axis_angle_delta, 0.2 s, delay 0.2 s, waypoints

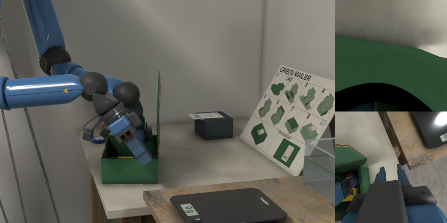R 418 -285 959, 56 -15 -81, -8 -99 12, 34. L 427 -113 870, 21 -2 -98, -10 -99 0, 61. Base. Camera 326 -1530 1379, 12 97 -23, 99 -12 0

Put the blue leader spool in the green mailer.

right position: 0.0 0.0 0.0; rotation: 0.59 0.73 0.35 0.4
left position: -0.2 0.1 3.7; rotation: -0.02 -0.01 -1.00 0.5; gripper: 6.2
base: 0.1 0.0 0.0
